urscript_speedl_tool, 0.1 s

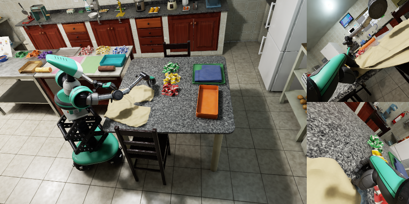R -196 1293 1669, 7 100 -4, 38 1 93, 19, tips 15 30 125, 21 63 126, 4 64 125, -13 64 121, -28 66 109. L -586 1303 1639, 64 76 -11, -74 65 19, 0, tips 9 -52 119, 20 -53 124, 2 -62 128, -13 -50 122, -28 -52 109. Base. Camera 2109, -9 68 73, 99 13 0

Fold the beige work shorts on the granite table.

speedl(in_tool([0.009, -0.015, -0.028, 0.01, 0.00, 0.14]), a=5) # right
rq_move(180) # right
set_thumb([0.000, -0.052, 0.000]) # right
set_index([0.000, 0.055, 0.000]) # right
set_middle([0.000, 0.056, 0.000]) # right
set_ring([0.000, 0.056, 0.000]) # right
set_little([0.000, 0.057, 0.000]) # right
speedl(in_tool([0.000, 0.000, 0.000, 0.00, 0.00, 0.00]), a=5) # left
rq_move(255) # left
set_thumb([0.000, 0.000, 0.000]) # left
set_index([0.000, 0.000, 0.000]) # left
set_middle([0.000, 0.000, 0.000]) # left
set_ring([0.000, 0.000, 0.000]) # left
set_little([0.000, 0.000, 0.000]) # left
set_base([0.000, 0.000, 0.00])
